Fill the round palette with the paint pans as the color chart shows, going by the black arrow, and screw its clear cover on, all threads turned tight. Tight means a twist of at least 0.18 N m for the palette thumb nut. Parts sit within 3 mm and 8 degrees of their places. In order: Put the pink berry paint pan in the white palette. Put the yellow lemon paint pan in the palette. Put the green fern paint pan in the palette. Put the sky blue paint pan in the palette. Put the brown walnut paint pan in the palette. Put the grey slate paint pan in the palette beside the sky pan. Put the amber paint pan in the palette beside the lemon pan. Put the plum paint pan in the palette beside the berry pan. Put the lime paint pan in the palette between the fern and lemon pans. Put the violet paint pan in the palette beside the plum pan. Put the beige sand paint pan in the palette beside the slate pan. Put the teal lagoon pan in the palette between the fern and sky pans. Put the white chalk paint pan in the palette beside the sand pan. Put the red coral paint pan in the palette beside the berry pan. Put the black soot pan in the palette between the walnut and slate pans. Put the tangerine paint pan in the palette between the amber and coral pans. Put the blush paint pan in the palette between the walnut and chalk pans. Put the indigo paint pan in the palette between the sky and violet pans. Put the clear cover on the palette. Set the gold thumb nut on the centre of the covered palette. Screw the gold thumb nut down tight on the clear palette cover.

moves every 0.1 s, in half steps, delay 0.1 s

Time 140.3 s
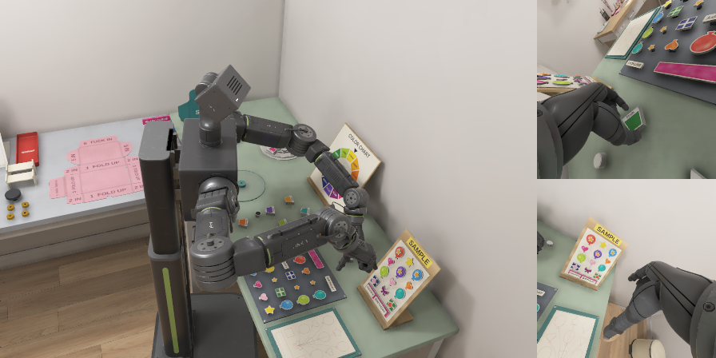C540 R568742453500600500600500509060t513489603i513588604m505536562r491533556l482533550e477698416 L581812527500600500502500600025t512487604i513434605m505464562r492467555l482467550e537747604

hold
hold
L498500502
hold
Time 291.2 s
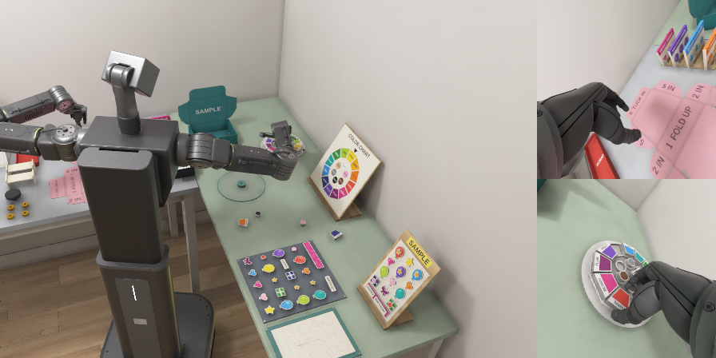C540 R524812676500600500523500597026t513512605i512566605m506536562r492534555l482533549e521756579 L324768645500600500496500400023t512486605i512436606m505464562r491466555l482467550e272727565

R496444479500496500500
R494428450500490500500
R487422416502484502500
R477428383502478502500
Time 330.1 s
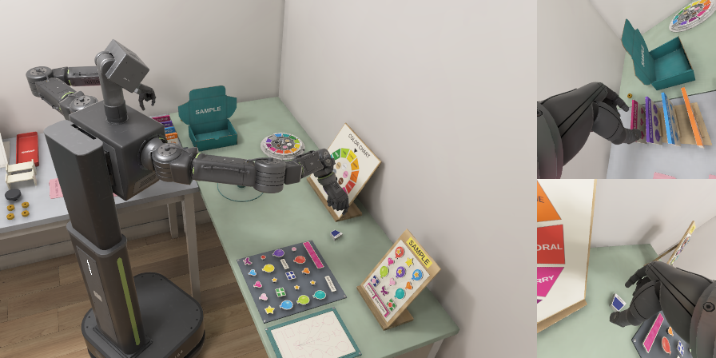C540 R573796563500600500573500432033t512508605i513571606m505537562r492534556l482533550e508727525 L381768687500600500438500421023t512486605i512436606m505464562r491466555l482467550e291727653

R502566460e503522513
R500544482
hold
hold
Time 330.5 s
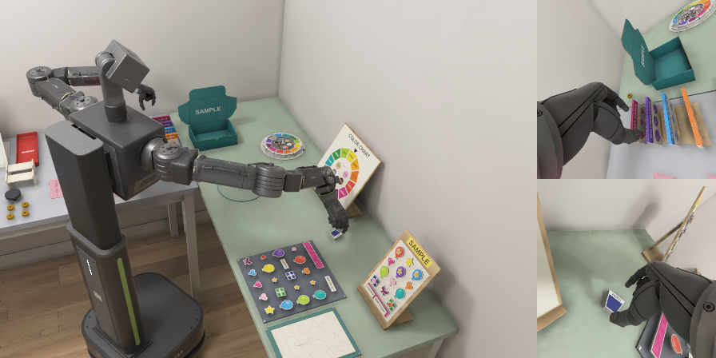C540 R574807554500600500565500424033t512508605i513571606m505537562r492534556l482533550e508731525 L381768687500600500438500421023t512486605i512436606m505464562r491466555l482467550e292727653

hold
hold
R498510500t500505500i500496500
R498524500
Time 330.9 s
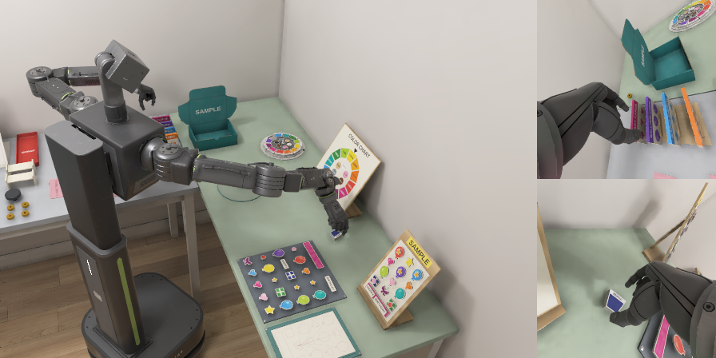C540 R574808554500600500565500424033t512508605i513571606m505537562r492534556l482533550e508731525 L381768687500600500438500421023t512486605i512436606m505464562r491466555l482467550e291727653

R498532500t500505500i500496500
R498532500t500504500i500495500
R498524498t500504500i500495500
R498516498t500504500i500495500
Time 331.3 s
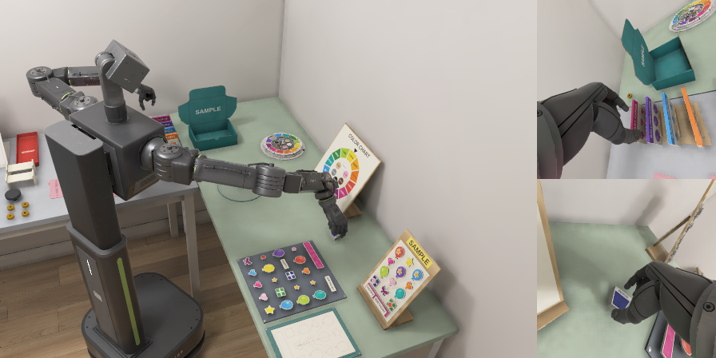C540 R574813554500600500565500424025t513514605i513565606m505537562r492534556l482533550e508733527 L381768687500600500438500421023t512486605i512436606m505464562r491466555l482467550e292727653

Rt500504500i500494500
Rt500504500i500494500
Rt500504500i500494500
Rt500502499i500497499
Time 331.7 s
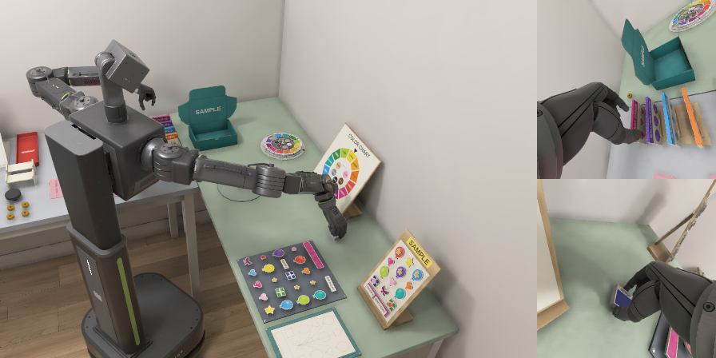C540 R574815554500600500565500424018t513517605i513560606m505537562r492534556l482533550e508734528 L381768687500600500438500421023t512486605i512436606m505464562r491466555l482467550e291727653

Rt501506498i501493498m500500499r500500499
Rt501511498i502489497m500500497r500500497l500500498
Rt501513497i502488497l501500498
Ri501489497m500500497
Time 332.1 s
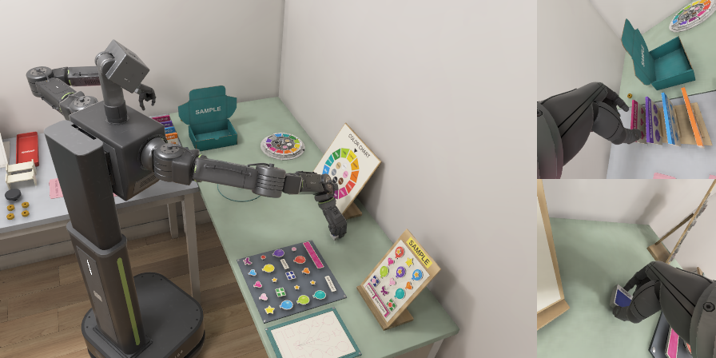C540 R574815554500600500565500424017t513518604i513558605m505537560r492534554l482533549e508734528 L381768687500600500438500421023t512486605i512436606m505464562r491466555l482467550e291727653

Ri501488497m500500497r500500498l501501498 Lt500501500i501499500
Rr500500498 Lt500506501i501492501m499499510
Rm500500497r500500498l500500498 Lt500515501i502484501m499489529
Lt500521499i504480499m499463540
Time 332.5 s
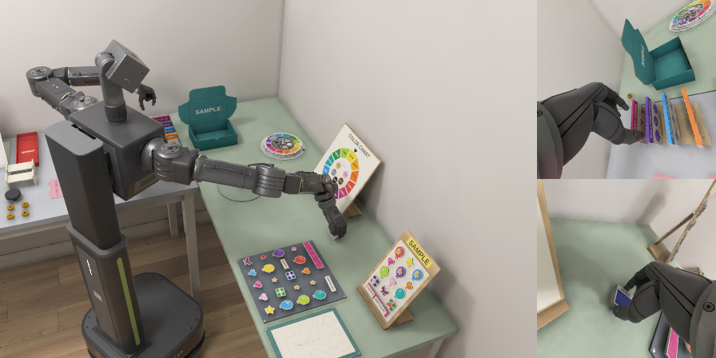C540 R574815554500600500565500424016t513519604i513558605m505537557r492534552l483534546e508734528 L381768687500600500438500421029t512489605i513431606m505464568r491466555l482467550e291727653

Rm500500498r500500498l500500498 Lt500519498i504485498m500451532
Rm500500498r500500498 Li502490497m501463514
Li504495499m501478502
Rm500501498r500501498l500501499 Lm501490499
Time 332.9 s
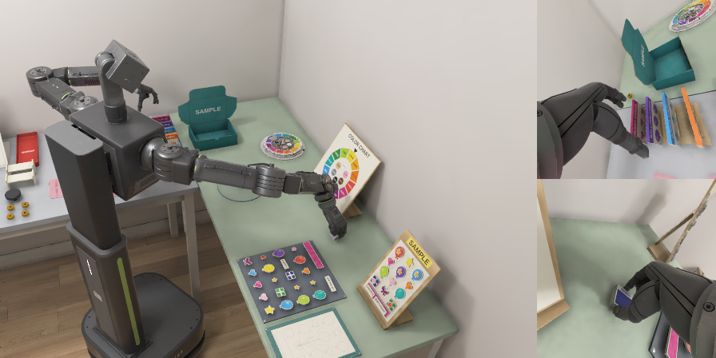C540 R574815554500600500565500424016t513519604i513558605m505537554r492534549l482533545e508734528 L381768687500600500438500421081t512509604i517412604m505418606r491466555l482467550e291727653

hold
hold
hold
R498478500r500501499l500501499 L505512524500504500500t500490501i500505501m500506500
R498458500 L512526549500506500500t500484501i500511501m500512500
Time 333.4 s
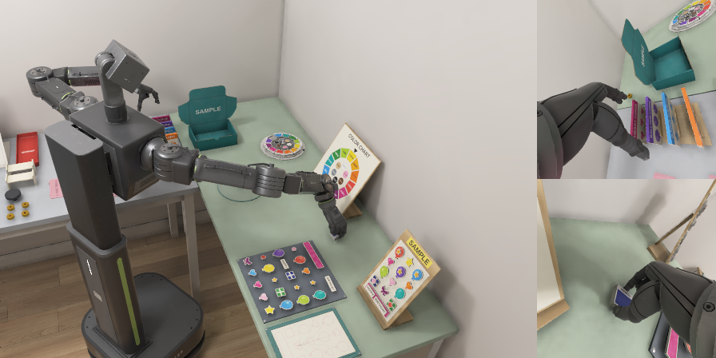C540 R574815554500600500565500424017t513519604i513558605m505538553r492535548l482534544e508734528 L381768687500600500438500421081t512510603i520411604m505410605r491466555l482467550e291727653

R498434500 L524542583500510500500t500485501i500512501m500513500
R498424498 L534552605500512500500t500488500i500511500m500512500
R498440500 L545560619500514500500t500494500i500511500m500511500
R498464498 L552564625502514498500t500495500i500504500m500505500
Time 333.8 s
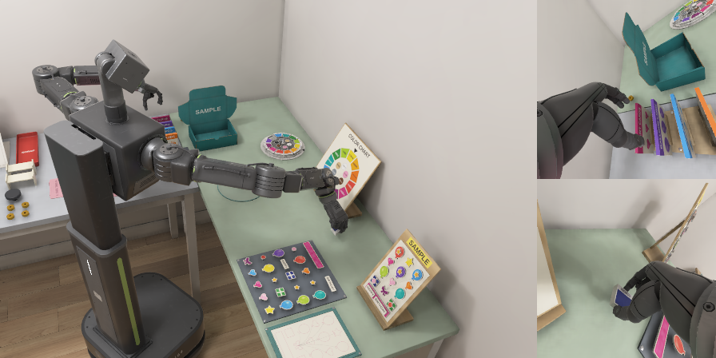C540 R574806554500600500565500424017t513519604i513558605m505538553r492535547l482535543e507730524 L384774698500600499435499424058t512494604i520424606m505424605r491466555l482467550e296727658

L556566626502512498500i500504500m500505500
L558568624502510498500t500496500i500500499m500501500e600510561
L561574619t501492500i500503500m500503500r500500499l501500498
L565580611t501500500i500500499m500501500r500501500l501500500
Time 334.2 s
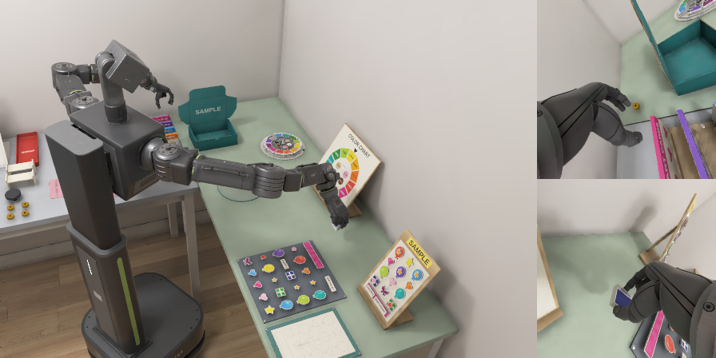C540 R574802554500600500565500424017t513519604i513558605m505538553r492535547l482535543e507729522 L393784718500600498429499429046t512489604i520430605m505431605r491466555l482467550e310728668

L567588593504498499500t500502500i500502500
L564594574504494499500i500501500r500500501l500500501
L548588547
L529576526
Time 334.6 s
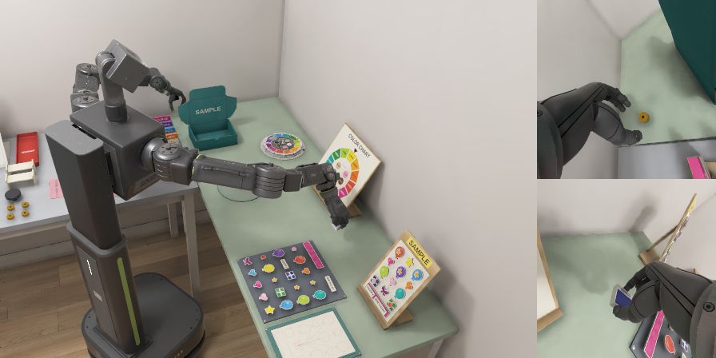C540 R574802554500600500565500424017t513519604i513558605m505538553r492535547l482535543e507729522 L404798735500600499429499430044t513488604i520432605m505432605r492467555l482467550e329733676

L512550511
hold
hold
hold
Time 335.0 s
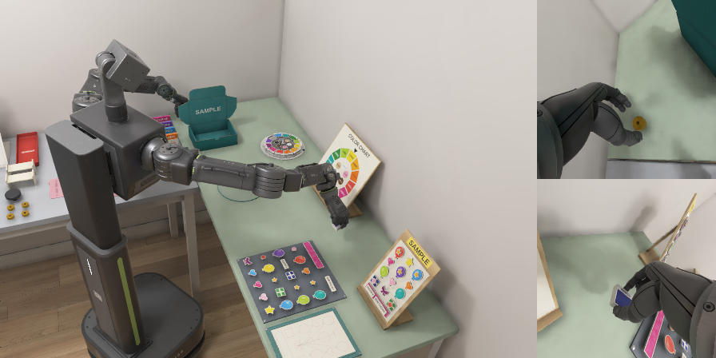C540 R574802554500600500565500424017t513519604i513558605m505538553r492535547l482535543e507729522 L407808738500600500430500429044t513489604i520432605m505432605r492466556l482467550e336738677

hold
L498512498t500497500i500503500m500503500
L498524498t500491500i500508500m500508500
L498532498t500488500i500512500m500512500e518510502
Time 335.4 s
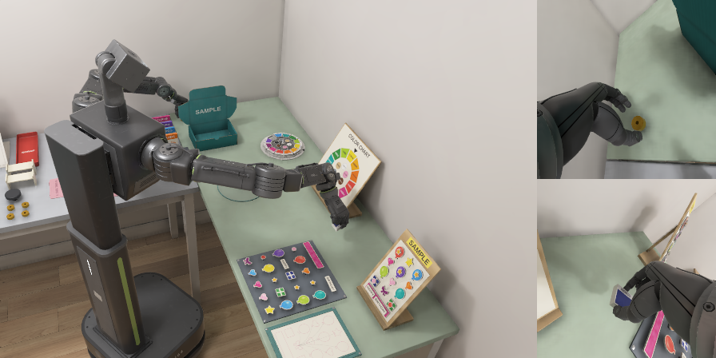C540 R574802554500600500565500424017t513519604i513558605m505538553r492535547l482535543e507729522 L408809738500600500430500429042t513488604i520434605m505434605r492466556l482467550e337739677

L498530498t500491500i500509500m500509500e518510502
L498522498500498502500t500496499i500502499m500502499r500500499l500500499
L498514498t499500500i500502500m500502500r500500499l501500500
L498508498t500499500
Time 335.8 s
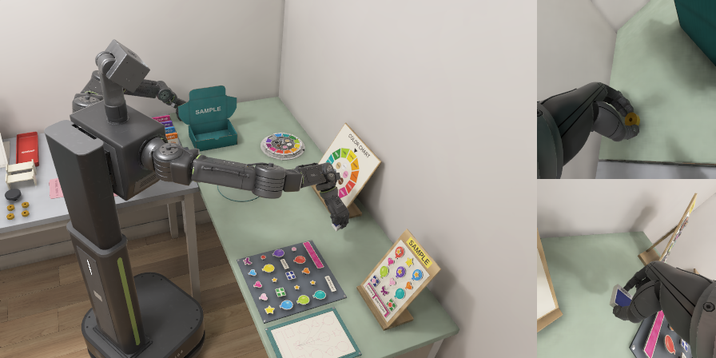C540 R574802554500600500565500424017t513519604i513558605m505538553r492535547l482535543e507729522 L408814738500600500430500428023t513478604i520443605m505443605r492466555l482467550e339740677

L498504500500500500500t501493498i499505499m500505499r500500499l500500499
Lt501487497i499506499m500506498r500500497l500500498
Lt501486496i499506498m500507497
L496498497i499506499l501500498
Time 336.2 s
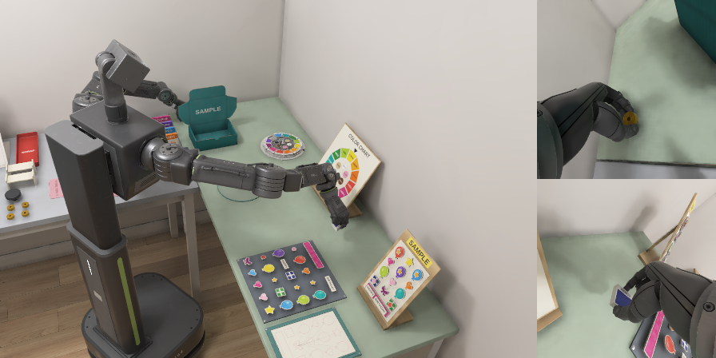C540 R574802554500600500565500424017t513519604i513558605m505538553r492535547l482535543e507729522 L408815738500600500430500428019t513476604i519445605m505444605r492466553l482467549e339741677

Li499507498m500508497r500500498l501499498
Lr500500498
Lm499507498r500500498l500500498
hold
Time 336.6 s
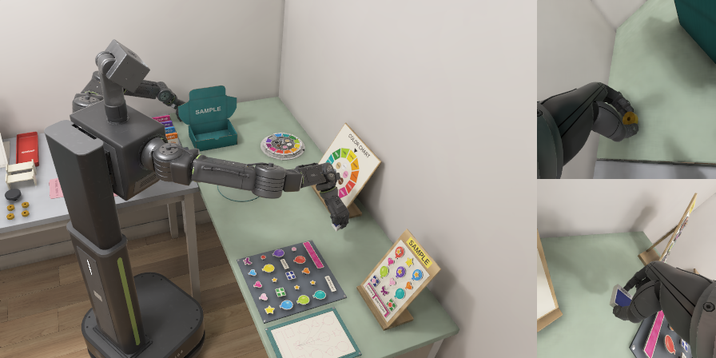C540 R574802554500600500565500424017t513519604i513558605m505538553r492535547l482535543e507729522 L407815738500600500430500428018t513476604i519446605m506445605r492466551l483467546e339741677

Lr500500498l500500498
R490498508500492500500 L498490500
R477496522500478500500 L498474500
R461492539500460500500 L492450498500498500500t500487496r500499498l500499499
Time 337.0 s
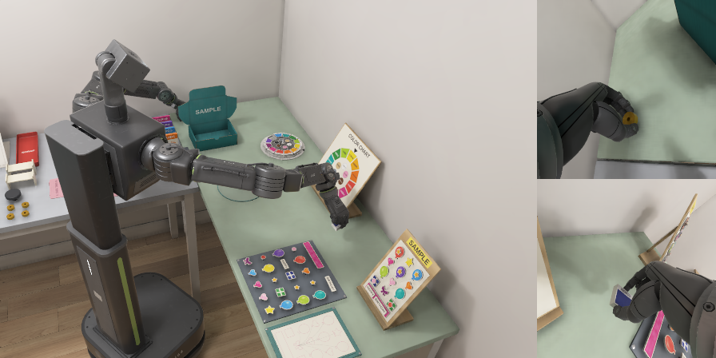C540 R573802554500600500567500426017t513519604i513558605m505538553r492535547l482535543e507729522 L407814738500600500430500428018t513476604i519446605m504445605r492466549l482467544e339741677

R446488556500444500500 L482422498500492500500
R433484568500432500500e493488464 L470398496500484500500
R425482576500426500500e492488468 L462380488500476498500
R420480580500424500500e493490472 L461376470500466498500
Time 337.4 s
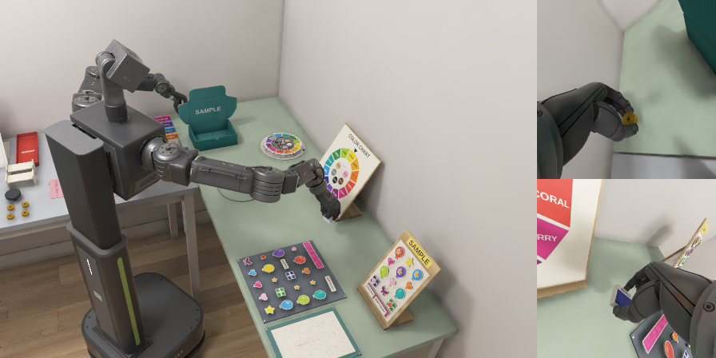C540 R565800563500600500586500450017t513519604i513558605m505538553r492535547l482535543e506728517 L405802738500600500434500425018t513476604i519446605m504445605r492465547l482466544e334736677

R418478583500424500500e493494476 L466382446500454500500t499488496r500499499l500499499
R415476585502424502500e495494485 L475388425500446500500e463468492
R415474585502424502500e496494489 L483392415500444500500e462464486
R415476585502426502500e498492498 L484398407500444500500e472466488
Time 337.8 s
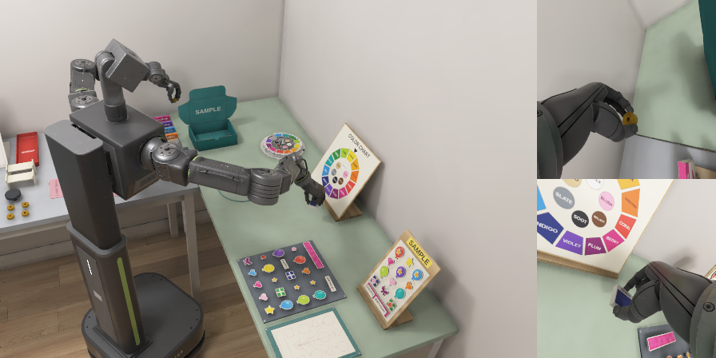C540 R552797577500600500600500490017t513519604i513558605m505538553r492535547l482535543e505726512 L400783730500600500455500411018t512476604i519447605m504445605r492465547l482465543e323727675

R415476587500426500500 L481408402500444500500e483466492
R415476587500426500500 L481430404500450500500e491470494
R417474587500424500500 L486458409500456500500e503456496
R420476583502424502500 L492482429498468502500e510454500
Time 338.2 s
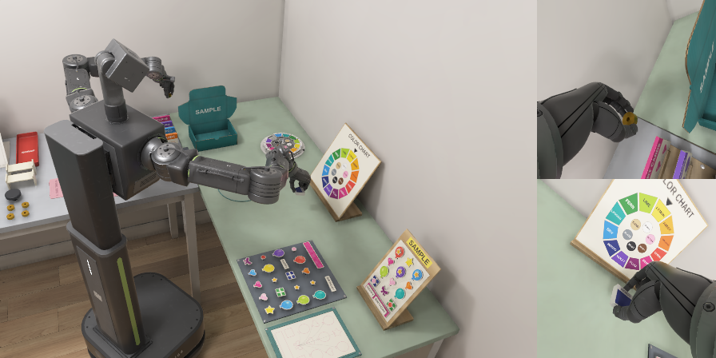C540 R538793591500600499595500531017t513519604i513558605m505538553r492535547l482535543e505725512 L397769714501600501483501401018t512476604i519447605m504445605r492465547l482465543e319722673

R424476580502424502500 L495494456e512462500
R432476572502428502500 L496498479498492502500
R444480562500436500500
R460482545500452500500
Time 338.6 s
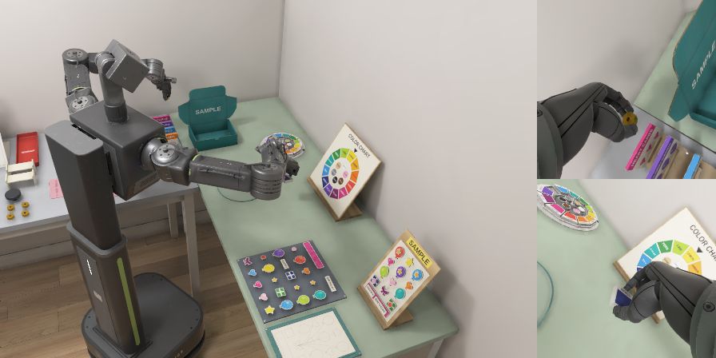C540 R526790604500600499574500567017t513519604i513558605m505538553r492535547l482535543e505723515 L397768707500600500494500400018t512476604i519447605m504445605r492465547l482465543e319716672

R476488526502472500500
hold
hold
hold
